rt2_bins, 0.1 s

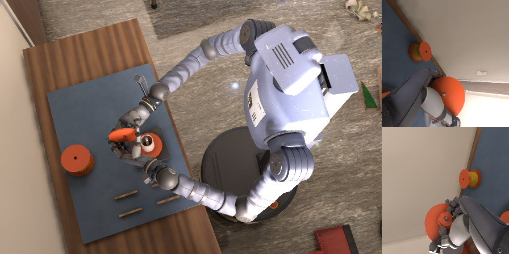R 568 -9 1036, 23 88 41, 87 1 -50, 25, tips 17 20 107, 16 74 108, 6 45 63, -10 43 56, -22 42 51. L 571 -10 1038, 17 -94 29, -87 0 50, 96, tips 16 14 122, 21 -109 123, 4 -102 125, -13 -100 122, -28 -100 105. Base. Camera 430 505 2355, -7 -36 -93, -99 16 1

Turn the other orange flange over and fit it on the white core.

0 128 124 128 128 128 128 177 128 127 128 128 130 128 128 128 128 128 128 128 128 128 128 128 128 128 128 128 128 18 128 128 128 128 128 128 128 128 128 128 129 128 128 128 128 128 128 128
